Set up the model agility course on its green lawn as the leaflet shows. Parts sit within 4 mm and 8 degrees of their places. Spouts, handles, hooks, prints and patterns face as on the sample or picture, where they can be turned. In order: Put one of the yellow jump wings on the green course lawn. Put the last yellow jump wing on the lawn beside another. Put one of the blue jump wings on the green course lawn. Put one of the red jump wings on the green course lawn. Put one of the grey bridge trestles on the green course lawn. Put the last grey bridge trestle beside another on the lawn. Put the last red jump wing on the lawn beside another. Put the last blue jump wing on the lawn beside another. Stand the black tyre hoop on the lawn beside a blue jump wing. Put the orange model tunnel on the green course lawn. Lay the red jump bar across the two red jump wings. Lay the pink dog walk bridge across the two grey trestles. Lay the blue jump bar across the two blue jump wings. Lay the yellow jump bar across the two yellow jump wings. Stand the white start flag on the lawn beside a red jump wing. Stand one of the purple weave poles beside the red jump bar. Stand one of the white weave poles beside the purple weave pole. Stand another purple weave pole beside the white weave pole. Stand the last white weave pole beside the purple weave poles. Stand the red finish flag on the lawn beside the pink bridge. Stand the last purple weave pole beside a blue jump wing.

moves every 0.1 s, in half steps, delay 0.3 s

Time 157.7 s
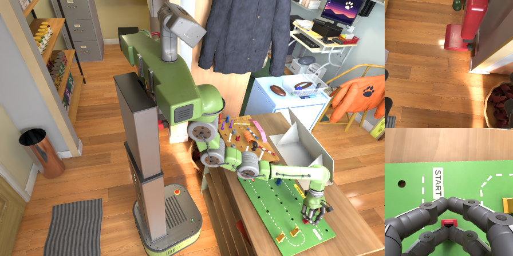C545 R657758362512591460406498467000t518493647i518505647m482505646r482494646e573702398 L429697605485587547595500531126t518574647i518426647m482426647r482574647e460694522

Rt500503498
Rr500503499
R497518495i500495498m500495499
R497502495
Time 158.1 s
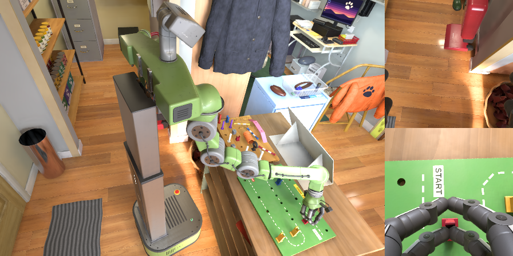C545 R657758363513591460406499467000t518493647i518505647m482506646r482494645e573702397 L429697605485587547595500531126t518574647i518426647m482426647r482574647e460694522

R497482495t500503499m500496499
R495452503r500503499
R489430517t500502499i500496498
R474432547500500500500t500498500i500502499m500502500r500498500
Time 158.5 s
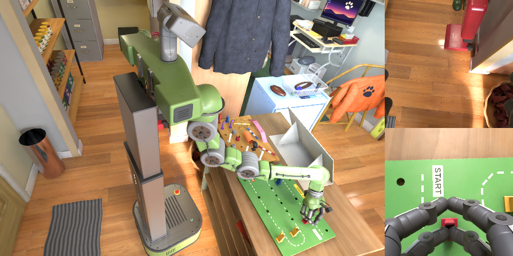C545 R656758363512591460406498467000t518493646i518505647m482506646r482493646e573702397 L429697605484587547595500531126t518574647i518426647m482426647r482574647e460694522

R462452575502500500500t500489500i500512500m500513501r500488501
R455474594504500503500t500484500i500519500m500519500r500482500
R453490602504500503500t500486500m500517500r500484500
R453500604504500503500t500493500m500509500r500491500
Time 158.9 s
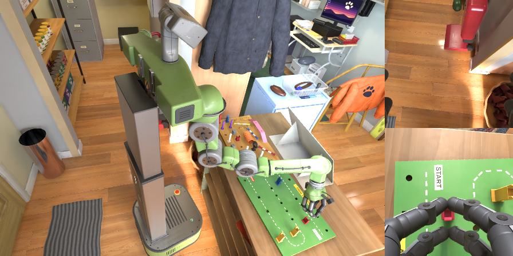C545 R653746369512591460406498467000t518491646i518506646m482507646r482492646e571701399 L429697605484587547595500531126t518574647i518426647m482426647r482574647e460694522

R453502602504500503500
R452500600504500503500i500501500r500500501
R451500602506498503500
R451500602r500501500
